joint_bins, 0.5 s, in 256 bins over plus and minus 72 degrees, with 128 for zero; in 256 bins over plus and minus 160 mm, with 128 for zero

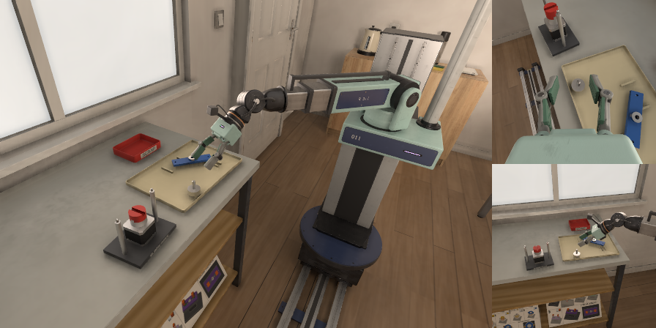R joints 40 91 62 58 -157 43 -30, 661 -434 128, 73 -27 -62, -34 -94 0, 54. Torso joints 555. Camera 1248 -20 604, -75 -35 -56, -47 88 7

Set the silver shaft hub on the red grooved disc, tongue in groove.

130 123 123 123 131 123 124 144 128
